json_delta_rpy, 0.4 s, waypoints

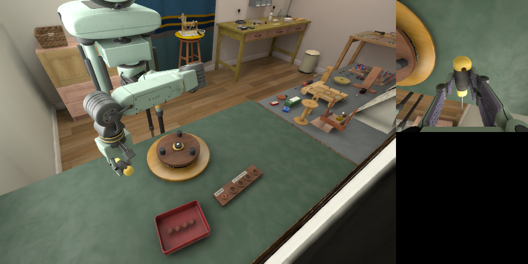R 629 -209 120, -11 -4 -99, 26 -96 1, 32. Base. Camera 1083 -218 619, -61 43 -67, 56 83 2

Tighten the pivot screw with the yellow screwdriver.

{"arm": {"position": {"x": 11.4, "y": 70.4, "z": 42.2}, "rotation": {"roll": 1.8, "pitch": -5.6, "yaw": -30.4}, "grip": 0.00}, "base": {"forward": -0.6, "left": 0.0, "turn_left": 0.0}}
